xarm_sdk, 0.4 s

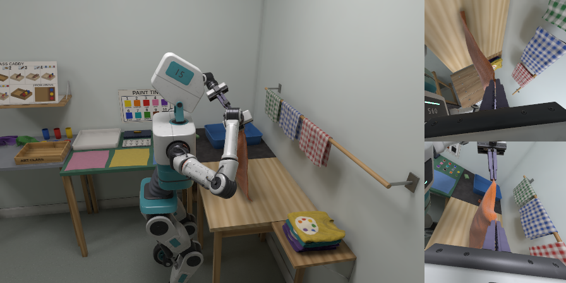R 375 -123 453, 39 74 -55, 88 -13 45, 3. L 375 131 453, 39 -74 -55, 88 14 45, 5. Base. Camera -33 -1416 1024, 18 88 -44, 98 -18 2
right.set_servo_cartesian([375.0, -123.4, 452.7, 140.6, -45.1, 111.6])
right.set_gripper_position(20)
left.set_servo_cartesian([374.5, 130.6, 453.4, 140.6, 44.9, 68.8])
left.set_gripper_position(31)
base.move(0.0, 0.0, 0.0)

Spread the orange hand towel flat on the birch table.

right.set_servo_cartesian([359.3, -126.0, 486.8, 136.7, -45.9, 115.4])
right.set_gripper_position(0)
left.set_servo_cartesian([358.4, 127.8, 486.9, 136.8, 45.9, 65.2])
left.set_gripper_position(44)
base.move(0.1, 0.0, 0.0)
